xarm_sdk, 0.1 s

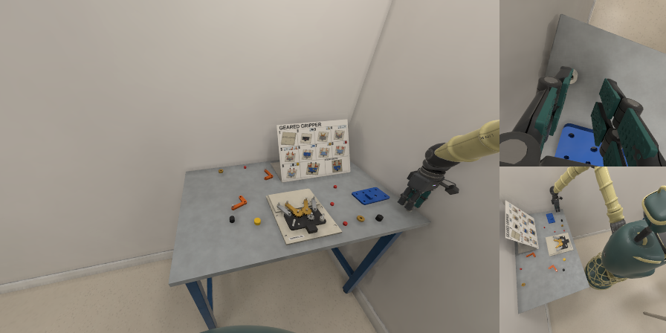R 658 -656 54, 1 -6 -100, -30 95 -6, 34. Base. Camera 139 2 577, 82 3 -57, 4 -100 0
arm.set_servo_cartesian([658.5, -655.9, 53.9, -176.8, -0.2, -162.6])
arm.set_gripper_position(260)
base.move(0.0, 0.0, 0.0)

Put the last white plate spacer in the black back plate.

arm.set_servo_cartesian([661.1, -668.8, 51.0, -176.2, 0.2, -164.7])
base.move(0.1, 0.0, 0.0)
